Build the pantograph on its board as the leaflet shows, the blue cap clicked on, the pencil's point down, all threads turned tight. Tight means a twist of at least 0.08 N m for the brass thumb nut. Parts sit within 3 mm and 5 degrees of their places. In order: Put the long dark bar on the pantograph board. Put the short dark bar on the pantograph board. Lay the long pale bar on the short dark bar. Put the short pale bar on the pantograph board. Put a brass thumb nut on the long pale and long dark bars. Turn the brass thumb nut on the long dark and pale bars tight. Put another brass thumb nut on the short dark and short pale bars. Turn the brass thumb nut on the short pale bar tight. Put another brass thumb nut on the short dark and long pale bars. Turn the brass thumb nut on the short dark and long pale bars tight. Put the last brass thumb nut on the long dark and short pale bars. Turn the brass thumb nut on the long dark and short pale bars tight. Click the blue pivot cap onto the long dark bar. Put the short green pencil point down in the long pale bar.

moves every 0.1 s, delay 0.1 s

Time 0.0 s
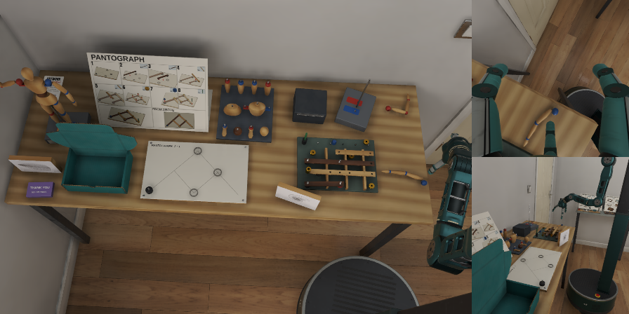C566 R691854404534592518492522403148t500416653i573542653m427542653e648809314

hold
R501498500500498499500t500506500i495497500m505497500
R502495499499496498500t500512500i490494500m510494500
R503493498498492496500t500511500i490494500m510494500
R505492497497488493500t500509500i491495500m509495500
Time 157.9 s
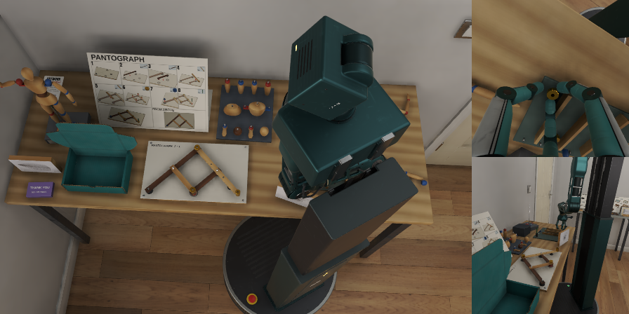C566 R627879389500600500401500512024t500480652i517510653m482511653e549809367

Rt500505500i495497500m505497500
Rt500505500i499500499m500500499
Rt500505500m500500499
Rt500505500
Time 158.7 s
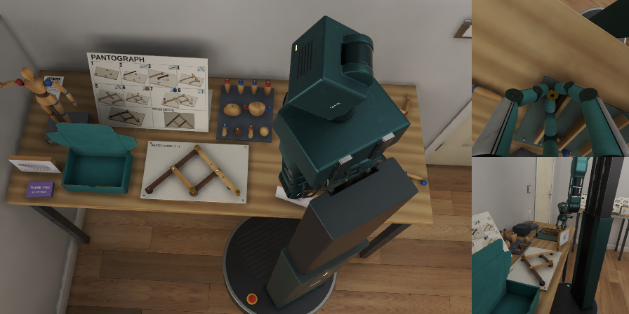C566 R627879389500600500401500512016t500487652i515509653m484509652e549809367

Rm509495496
hold
hold
R500493500
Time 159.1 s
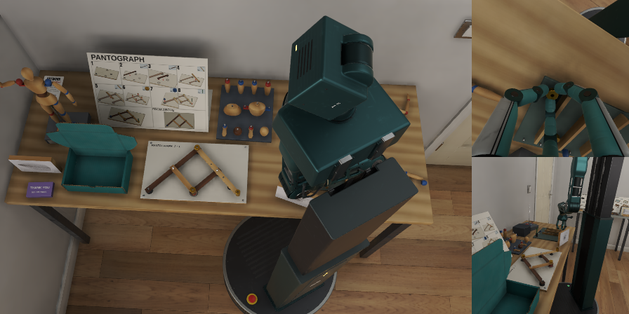C566 R627879389500600500401500512015t500488652i515508653m484509653e549809367

R499485501
R491478503501499499500
R482475507501497498500
R472474519500491497500
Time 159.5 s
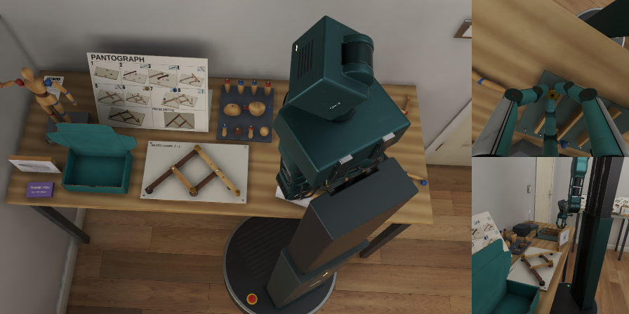C566 R625873390501600501401501511015t500488652i515508653m484509653e547809367

R467474531499486496500
R461475541499481496500
R458477546499479496500
R455478548499477496500
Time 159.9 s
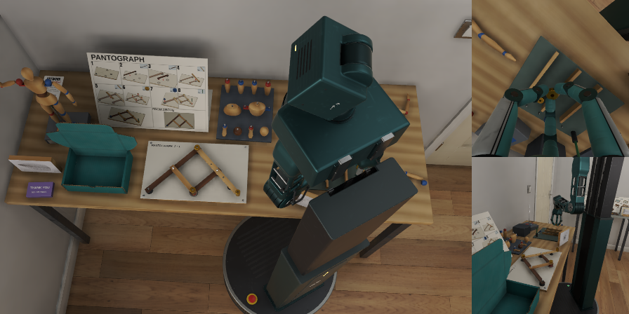C566 R611862403507600500401507490015t500488652i515508653m484509653e538809361

R453479546500476496500
R449481543500476497500
R446483539500476498500
R442485534500475500500
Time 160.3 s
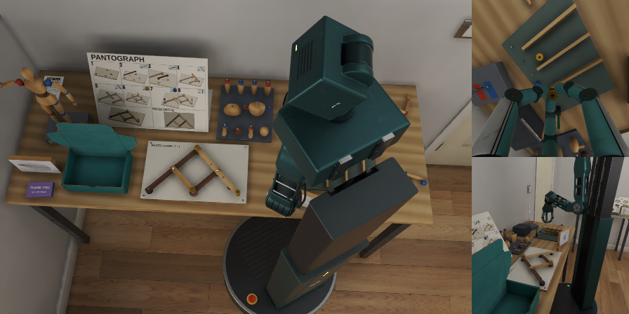C566 R591853421514599502410513458015t500488652i515508653m484509653e538808354

R440487528500473501500
R436490521498472502500
R434493515497470503500i490496496m510496496
R432496508495468504500i490496496m510496496
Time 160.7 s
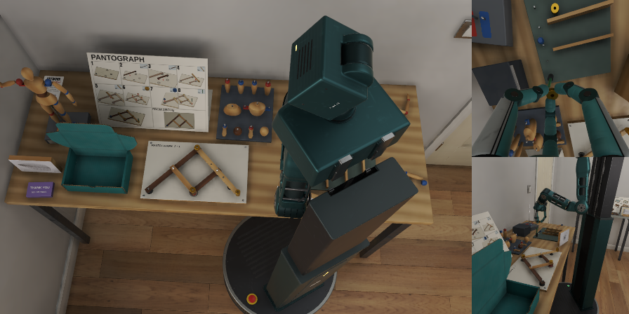C566 R566848432512599505432512428015t500488652i515508653m484509653e543808352

R432499501494466504500i490496496m510496496
R432502494493465503500i490496495m510496495
R433505488492463503500i490496495m510496495
R435508482492462502500i490496495m510496495
